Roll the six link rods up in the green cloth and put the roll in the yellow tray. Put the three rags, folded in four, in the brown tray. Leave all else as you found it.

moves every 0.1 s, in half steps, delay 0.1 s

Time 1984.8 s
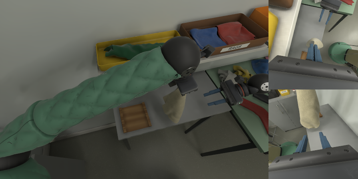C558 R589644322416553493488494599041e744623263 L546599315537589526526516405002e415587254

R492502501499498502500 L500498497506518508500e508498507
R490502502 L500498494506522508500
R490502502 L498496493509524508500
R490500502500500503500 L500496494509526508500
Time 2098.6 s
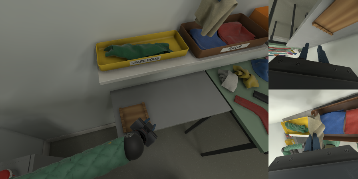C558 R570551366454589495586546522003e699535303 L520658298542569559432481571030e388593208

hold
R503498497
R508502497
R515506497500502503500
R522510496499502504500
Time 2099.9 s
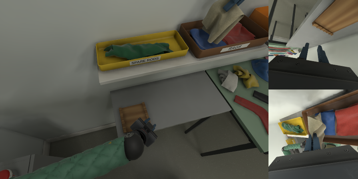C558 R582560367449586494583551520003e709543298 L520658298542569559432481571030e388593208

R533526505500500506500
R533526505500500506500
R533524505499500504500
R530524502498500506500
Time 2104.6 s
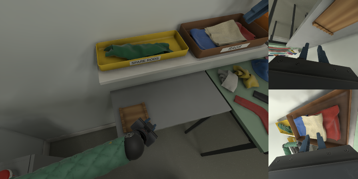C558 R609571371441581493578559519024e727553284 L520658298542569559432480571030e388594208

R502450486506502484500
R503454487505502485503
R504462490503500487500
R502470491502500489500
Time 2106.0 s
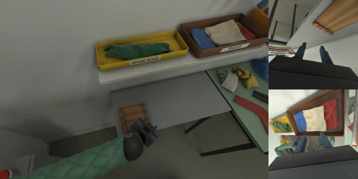C558 R611559363454589499587545521047e727546283 L520656297542569558432481571047e387592207

R508494430504500495509e520496477 L493476486496500499509
R508494427504500495500 L495476485496500499500
R507492424504500495509 L495474485496502499509
R508492427504500495500 L493474486496502499500
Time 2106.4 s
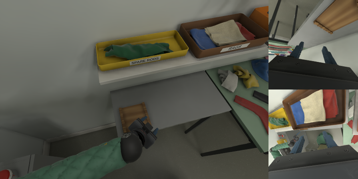C558 R613558347457590502588541523073e735546274 L519651294543571556432484572073e386587204

R508492430504502495508 L492476488497500500508
R505494436 L495478488497500500500
R506494441503500497509e513498482 L495480488497500500509
R505494454e509494487 L495484490497500500500
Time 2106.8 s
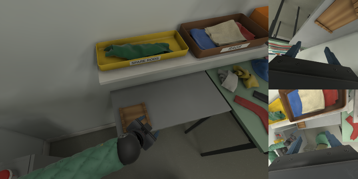C558 R615557333460591505590538523090e740546268 L517646292543572554433486573090e384584202

R503494466503500497500 L497488492497500500500
R501498480 L498492496
hold
hold
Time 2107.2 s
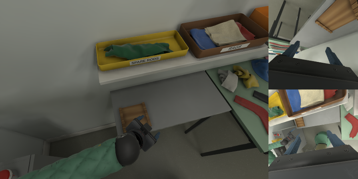C558 R615557327461592507590536523090e741546266 L517644291543573553433487573090e384583202

hold
R498496496
hold
hold
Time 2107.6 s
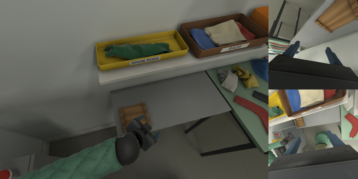C558 R615557327461592506590536523090e741546266 L517644291543573553433487573090e384583202

hold
hold
hold
hold
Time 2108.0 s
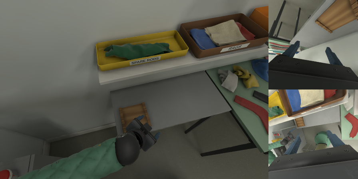C558 R615557327461592506590536523090e741546266 L517644291543573553433487573090e384583202

hold
hold
hold
hold
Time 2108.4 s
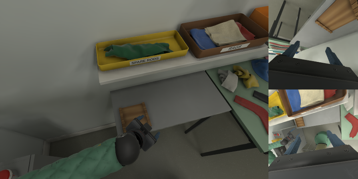C558 R615557327461592506590536523090e741546266 L517644291543573553433487573090e384583202

done
